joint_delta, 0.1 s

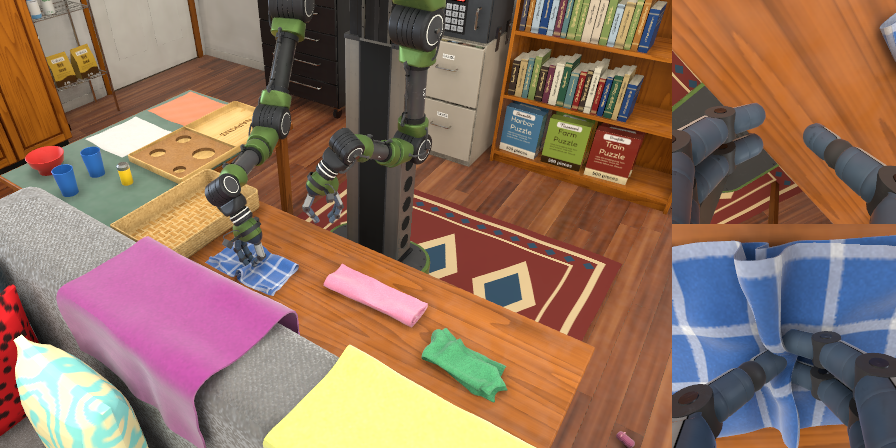R joints -18 31 59 39 -80 102, 620 25 18, 0 0 -100, 4 -100 0, 0, tips 0 -6 144, 12 8 146, -12 7 146. L joints -5 -8 128 23 -86 149, 434 148 116, 0 0 -100, 75 -66 0, 26, tips 0 22 145, 12 -21 146, -12 -21 147. Torso joints 539. Base. Camera 1440 943 1065, -64 -48 -61, -59 81 -2

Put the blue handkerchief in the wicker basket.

R491499578492446555500t500507497i500494498m500493498 L500499501500500500501i500500500m500499499 B500500500
